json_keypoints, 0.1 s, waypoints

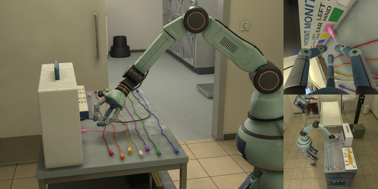R 654 109 76, 53 60 -60, -65 -17 -74, 24, tips 0 -20 147, 17 10 146, -17 10 147. Base. Camera 446 1472 621, 3 -95 -30, -100 -2 -1
{"arm": {"points": [590.4, 37.4, 148.3, 668.4, 112.5, 92.0, 639.8, 105.2, 59.6], "thumb": [0.0, -19.6, 146.6], "index": [17.5, 10.3, 146.4], "middle": [-17.4, 9.8, 146.8]}, "base": [0.0, 0.0, 0.000]}

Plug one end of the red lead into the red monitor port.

{"arm": {"points": [589.5, 40.5, 150.0, 662.0, 120.5, 93.2, 634.4, 110.2, 60.4], "thumb": [0.0, -18.9, 146.6], "index": [17.4, 11.0, 146.4], "middle": [-17.3, 9.5, 146.8]}, "base": [-0.1, 0.4, 0.000]}
